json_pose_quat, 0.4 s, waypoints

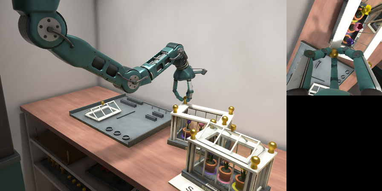R 685 -97 186, 3 -15 -99, -100 -9 -2, 19, tips 0 -18 152, 15 9 152, -15 9 152. Base. Camera -224 -667 573, 69 64 -34, 69 -73 2
{"arm": {"position": [0.685, -0.097, 0.186], "rotation": [0.046, 0.735, -0.674, 0.062], "gripper": 0.019, "thumb": [0.000, -0.018, 0.152], "index": [0.015, 0.009, 0.152], "middle": [-0.015, 0.009, 0.152]}, "base": [0.000, 0.000, 0.000]}

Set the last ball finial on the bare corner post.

{"arm": {"position": [0.686, -0.097, 0.185], "rotation": [0.078, 0.779, -0.620, 0.047], "gripper": 0.022, "thumb": [0.000, -0.019, 0.152], "index": [0.017, 0.010, 0.153], "middle": [-0.017, 0.010, 0.153]}}
